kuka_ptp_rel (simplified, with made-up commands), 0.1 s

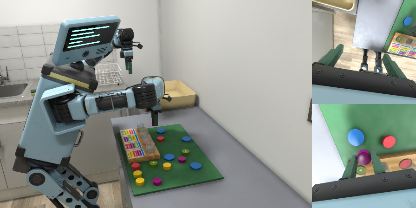R joints 126 21 -103 99 98 -80 73, 481 -58 85, 0 0 -100, 5 -100 0, 34. L joints 145 47 -82 111 -60 109 -110, 398 216 327, 0 0 -100, 0 -100 0, 100. Torso joints 415. Base. Camera 170 -1415 717, 22 91 -35, 97 -25 -4

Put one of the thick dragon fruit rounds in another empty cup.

R: PTP_REL {A1 0.92, A2 2.51, A3 0.06, A4 4.44, A5 0.13, A6 -0.13, A7 1.87}
R: GRIP(33.4)
L: PTP_REL {A1 -0.09, A2 0.07, A3 -0.03, A4 0.04, A5 -0.06, A6 -0.04, A7 -0.06}
